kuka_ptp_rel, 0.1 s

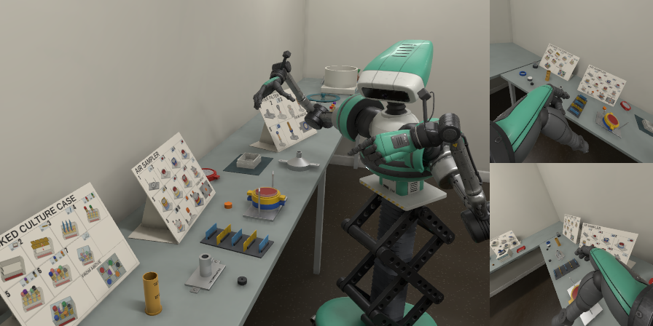R joints 3 72 49 117 118 -80 49, 372 -290 400, -1 82 -57, 100 1 0, 96, tips 15 -25 115, 21 119 116, 4 119 118, -13 120 113, -28 116 93. L joints 27 60 35 117 108 -92 53, 373 295 397, -1 -82 -57, -100 1 0, 68, tips 15 9 124, 15 -103 125, 6 -44 74, -10 -40 66, -21 -39 60. Torso joints 254. Base. Camera 1136 1276 828, -35 -86 -36, -93 38 -1

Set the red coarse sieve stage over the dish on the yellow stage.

R: PTP_REL {A1 0.02, A2 0.03, A3 0.03, A4 0.10, A5 -0.01, A6 0.02, A7 0.10}
L: PTP_REL {A1 -0.05, A2 -0.07, A3 0.13, A4 -0.03, A5 0.01, A6 -0.10, A7 -0.05}
L: GRIP(67.6)
SET_base({forward -3.6, left -3.8, turn_left 0.85})
